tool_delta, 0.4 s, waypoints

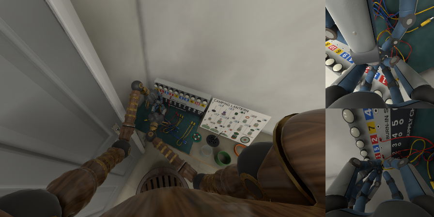R -25 761 563, 21 6 98, -81 57 14, 33, tips 0 -27 179, 27 0 179, 0 26 179, -27 0 179. L -25 757 616, 54 82 19, -68 56 -48, 0, tips 0 9 180, 11 -3 182, 0 -10 180, -10 0 180. Base. Head -10 54. Camera 945, 0 81 58, 100 0 0

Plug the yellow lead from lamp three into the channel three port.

R507508522500499499485t500508497i490500496m500489496r510500496 L499500500500500500500t500481489i471503481m500524484r526500483 B500500500 E500500
